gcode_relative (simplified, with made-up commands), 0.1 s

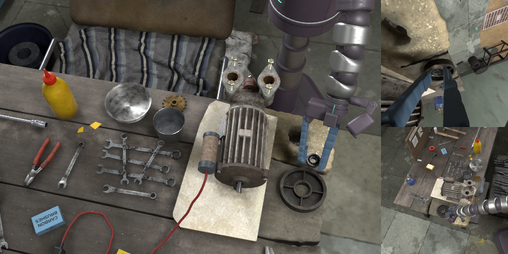R 361 716 516, 35 48 -80, -70 71 12, 39. Camera 855 1114 1656, -14 -49 -86, -94 35 -4

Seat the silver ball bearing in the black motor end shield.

G91 G1 X12.4 Y12.9 Z-3.5 A0.0 B0.0 C0.0 S30.6
